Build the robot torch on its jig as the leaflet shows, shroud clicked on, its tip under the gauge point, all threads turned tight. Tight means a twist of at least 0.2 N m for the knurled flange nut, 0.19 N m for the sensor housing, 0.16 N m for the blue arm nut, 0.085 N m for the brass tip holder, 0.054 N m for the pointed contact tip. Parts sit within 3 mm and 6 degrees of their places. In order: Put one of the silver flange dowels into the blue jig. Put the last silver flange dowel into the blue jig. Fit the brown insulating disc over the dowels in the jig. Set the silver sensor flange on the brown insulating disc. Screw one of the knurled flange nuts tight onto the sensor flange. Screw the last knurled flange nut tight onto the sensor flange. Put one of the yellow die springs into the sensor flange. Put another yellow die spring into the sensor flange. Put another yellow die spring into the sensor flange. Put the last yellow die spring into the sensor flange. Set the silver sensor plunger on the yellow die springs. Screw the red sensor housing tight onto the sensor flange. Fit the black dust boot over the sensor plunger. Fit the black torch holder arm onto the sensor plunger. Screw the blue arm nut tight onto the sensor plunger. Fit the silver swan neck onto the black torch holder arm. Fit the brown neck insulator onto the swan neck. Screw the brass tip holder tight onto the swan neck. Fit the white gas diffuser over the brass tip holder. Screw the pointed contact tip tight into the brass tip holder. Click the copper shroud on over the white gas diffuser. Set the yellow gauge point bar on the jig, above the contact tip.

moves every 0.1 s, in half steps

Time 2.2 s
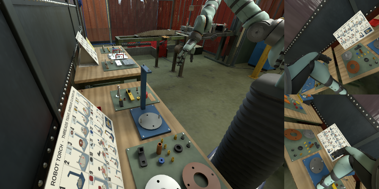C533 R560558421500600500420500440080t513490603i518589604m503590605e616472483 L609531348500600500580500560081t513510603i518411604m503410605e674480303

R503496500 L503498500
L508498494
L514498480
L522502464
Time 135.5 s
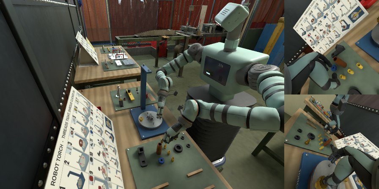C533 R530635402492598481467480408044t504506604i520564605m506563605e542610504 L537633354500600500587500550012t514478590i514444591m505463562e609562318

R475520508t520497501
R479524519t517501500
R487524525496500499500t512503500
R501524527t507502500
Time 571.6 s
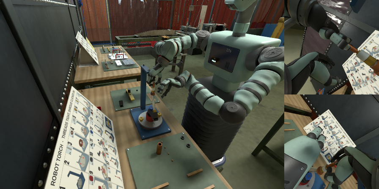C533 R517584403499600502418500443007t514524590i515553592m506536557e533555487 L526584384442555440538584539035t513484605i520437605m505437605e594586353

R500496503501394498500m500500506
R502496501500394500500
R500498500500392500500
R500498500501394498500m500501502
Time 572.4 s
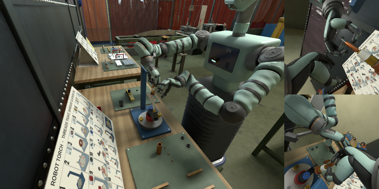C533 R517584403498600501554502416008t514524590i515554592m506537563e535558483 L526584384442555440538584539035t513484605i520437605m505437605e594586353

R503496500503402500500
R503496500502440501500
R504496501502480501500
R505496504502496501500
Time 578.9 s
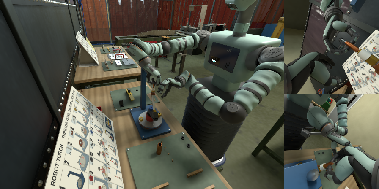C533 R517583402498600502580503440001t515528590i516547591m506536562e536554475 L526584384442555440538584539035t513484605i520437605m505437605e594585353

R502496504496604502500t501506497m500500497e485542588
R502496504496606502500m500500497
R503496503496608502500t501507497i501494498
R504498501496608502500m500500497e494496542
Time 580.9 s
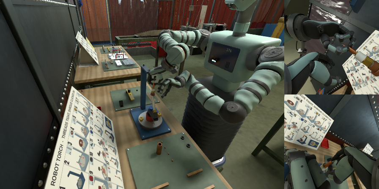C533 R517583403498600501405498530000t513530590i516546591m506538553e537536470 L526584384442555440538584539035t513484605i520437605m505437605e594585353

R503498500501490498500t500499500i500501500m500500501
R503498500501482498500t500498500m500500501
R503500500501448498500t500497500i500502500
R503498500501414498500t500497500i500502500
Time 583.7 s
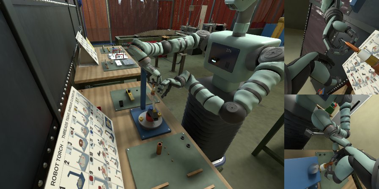C533 R517583403498600501585502447001t515528591i516548592m505537562e538551471 L526584384442555440538584539035t513484605i520437605m505437605e594586353

R502496501500548500500t500503498i500497497m500500499
R500498503499588502500t501507496i501495496m500500497
R502498504497604500500e485540591
R503496505496606502500t501508497i501494498m500500497
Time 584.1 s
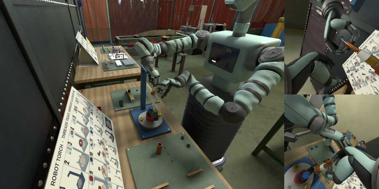C533 R517584403498600502543503410000t514529589i516546590m505537560e534557486 L526584384442555440538584539035t513484605i520437605m505437605e594585353

R503496503496606502500m500500497
R506496499496606502500e495496540
R504498498496608502500i501494497m500500497
R504498498496608502500
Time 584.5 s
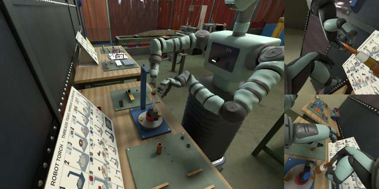C533 R517583403498600502463501407000t514529590i516546591m505537556e533556495 L526584384442555440538584539035t513484605i520437605m505437605e594585353

R504498498497606500500
R504498498497608500500m500500498
R503498497497608503500
R503498497500608503500
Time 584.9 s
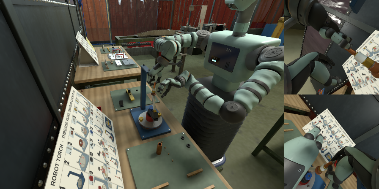C533 R517583403499600500407499463000t514529590i516546591m505537554e533547486 L526584384442555440538584539035t513484605i520437605m505437605e594585353

R504498498500608503500m500501499
R503498500500600503500
R501498498500562503500
hold
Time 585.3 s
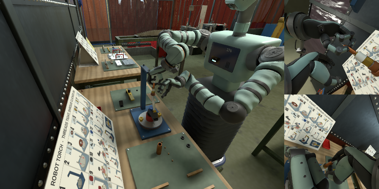C533 R517583403498600500404498529000t513529590i516546591m505538553e537536471 L526584384442555440538584539035t513484605i520437605m505437605e594585353

R502498501502504501500
hold
hold
R503498500500498500500t502506497i501495498
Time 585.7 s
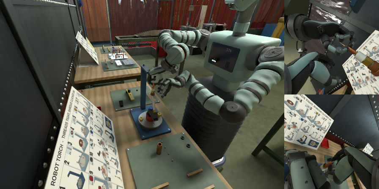C533 R517583403498600501405498531000t513529590i516546591m505538553e538535470 L526584384442555440538584539035t513484605i520437605m505437605e594585353

R503498500500494500500t501502499i500498499
R503498500500490500500t500499500i500501500
R503498500503482500500t500498500
R504498501503448500500t500498500i500502500
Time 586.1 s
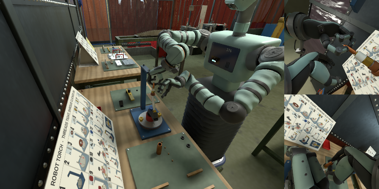C533 R517583403498600501403498525001t513528590i516547591m505538553e537536472 L526584384442555440538584539035t513484605i520437605m505437605e594585353

R504500501501412498500t500497500i500502500
R502498501501398498500t500496500i500504499
R499496504501394498500t500497500
R502496504501394498500t500499500
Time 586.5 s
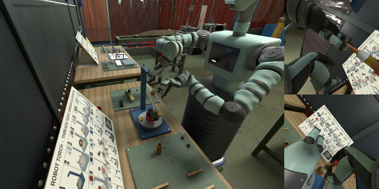C533 R517584403499600502408500461006t513525590i516550591m505538553e533549487 L526584384442555440538584539035t513484605i520437605m505437605e594585353

R502498501500392500500t500501500
R500498500500392500500m500500501e503542534
R499496502500394497500i499501501
R502496501500394497500
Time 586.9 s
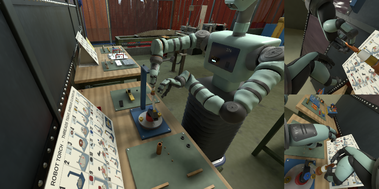C533 R517584403498600502475502403007t513525590i515552591m505538554e533557495 L526584384442555440538584539035t513484605i520437605m505437605e594585353

R503498500501394498500
R501498498501394498500i500501500m500499501
R501496498501394498500t501500500m500499504
R503496500501394498500i500501500m500499506
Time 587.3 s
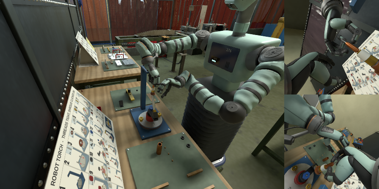C533 R517584403498600501554502416007t513525590i515553591m505537555e534556484 L526584384442555440538584539035t513484605i520437605m505437605e594585353

R503496500503400500500m500500505
R504496501502438501500m500500504
Rm500500503
hold
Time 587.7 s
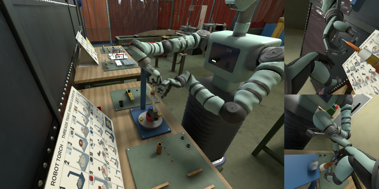C533 R517584402499600500587501450007t514525590i515554591m505537561e538550470 L526584383442555440538584539035t513484605i520437605m505437605e594585353

R502496504502500501500
hold
hold
R503498500500502500500t500502501i500497500
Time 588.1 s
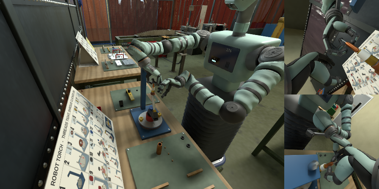C533 R517583403498600501587502450007t514525590i515554591m505536562e538550469 L526584384442555440538584539035t513484605i520437605m505437605e594585353

R503498503500504500500t500504501i500495500
R502496504500506500500
Ri501495500
R503496503499504502500t501503500i501495500
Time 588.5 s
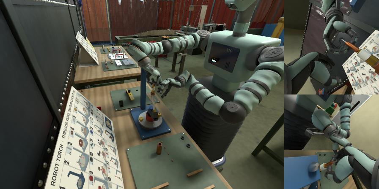C533 R517583403498600501585502447001t514529591i515549592m505536562e538550470 L526584384442555440538584539035t513484605i520437605m505437605e594585353

R504498501499512502500i500497500
R503498503500548500500t501500499i500499499
R503498503500588500500t500503497i500497497m500500498
R502498504499604502500i501496497m500500497e485540588
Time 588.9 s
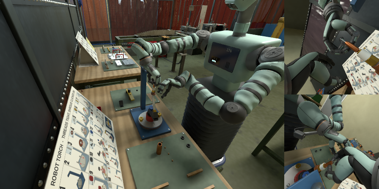C533 R517584403498600502561503420000t515529590i516547591m505536562e535555481 L526584383442555440538584539035t513484605i520437605m505437605e594585353

R502496504496606502500t501504498
R503496503496608502500t501504498m500500497
R506496499496608502500t501505497i500497498
R504498498496606502500m500500497
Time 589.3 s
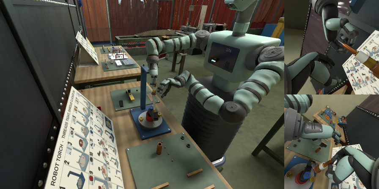C533 R517584403498600503483502401000t514531589i516545590m505537558e533556495 L526584384442555440538584539035t513484605i520437605m505437605e594585353

R505496497496606502500t501506498i501495499e496476492
R504496498496608502500i501495498m500500497
R504496498497608503500
R505496497497608503500t502505499i501495498m500500498
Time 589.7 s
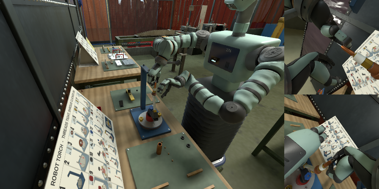C533 R517584403499600501422500437000t514533588i516543590m505537555e532549490 L526584384442555440538584539035t513484605i520437605m505437605e594585353

R505496497497608503500m500501498
R505496497500608503500t502505498
R503496497500600503500t502505498i500494497
R503494497502562504500t502505498
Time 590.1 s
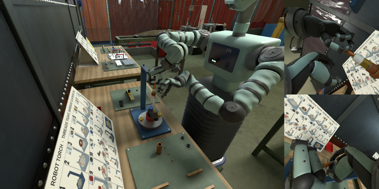C533 R517584403499600500402499522000t514535589i518542590m505538553e536536473 L526584384442555440538584539035t513484605i520437605m505437605e594585353

R503494497503522503500
Rt502506498i500494497
hold
hold
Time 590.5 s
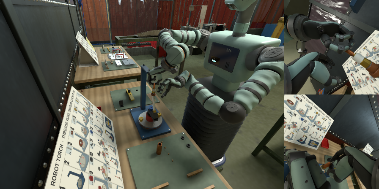C533 R517583403498600501405498531000t513535589i517542591m505538553e538534470 L526584384442555440538584539035t513484605i520437605m505437605e594585353

Rt503506497i501493496
R504498498500500500500t503505497i501494496
Rt503500499i500500498m500499503
Rt502493501i499508500m500499507
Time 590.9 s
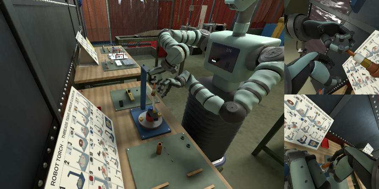C533 R517583403498600501405498531000t513535589i517542591m505537553e538534470 L526584384442555440538584539035t513484605i520437605m505437605e594585353

Rt502490502i498512501m500500507
Rt502489502m500500505
Rt502491502i499505501m500500504
Ri499502500
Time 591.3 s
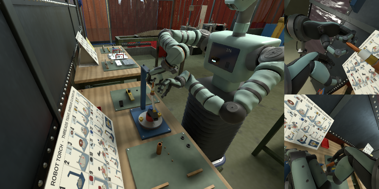C533 R517583403498600501405498531008t515524591i515554592m505536562e538534470 L526584384442555440538584539035t513484605i520437605m505437605e594585353

Rt500499500
Rt500501500
hold
hold
hold
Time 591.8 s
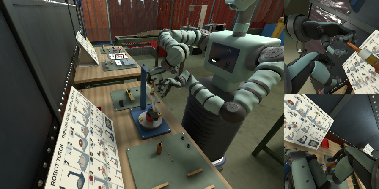C533 R517583403498600501405498531008t515524591i515554592m506536562e538534470 L526584384442555440538584539035t513484605i520437605m505437605e594585353

hold
Rm499500501
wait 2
R502498501500498500500
R501498498502494501500m500501500
R500496497502490501500
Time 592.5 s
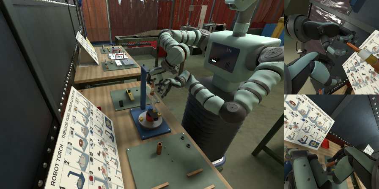C533 R517583402497600502404497528008t515525591i515554592m505537563e538535470 L526584384442555440538584539035t513484605i520437605m505437605e594585353

R498496496502482501500
R500498497503448500500
R503498500504414498500
R502498504503398497500m501500500
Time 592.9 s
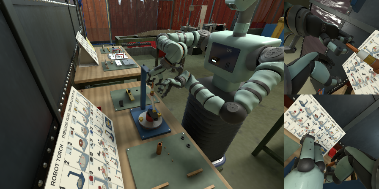C533 R517583402497600503402498481008t515525591i515554592m505537562e535541478 L526584384442555440538584539035t513484605i520437605m505437605e594585353

R499500504501394498500
R500500503501392498500
R502498501503392497500m500500501
R501498498503392497500
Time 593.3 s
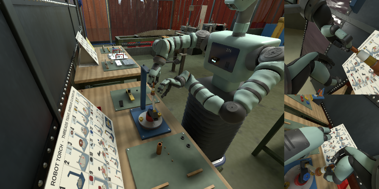C533 R517583402497600503439501421008t515525591i515554592m506537562e532552492 L526584384442555440538584539035t513484605i520437605m505437605e594585353

R500498500503394497500
R502496501501394496500t499501499
R503496500501394496500
R501496498503394497500e512506438
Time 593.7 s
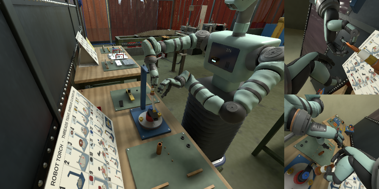C533 R516583402496600503525504403008t515525591i515554592m506537562e533556491 L526584384442555440538584539035t513484605i520437605m505437605e594585353

R501496498503394497500
R504498498504392495500
R506496499503400497500
R506494499501438498500
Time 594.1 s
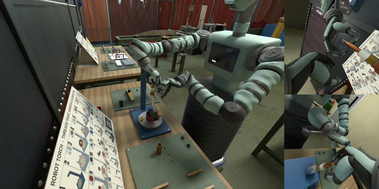C533 R516583402497600501585503447008t514525590i515554592m506537562e538551470 L526584384442555440538584539035t513484605i520437605m505437605e594585353

hold
hold
hold
hold
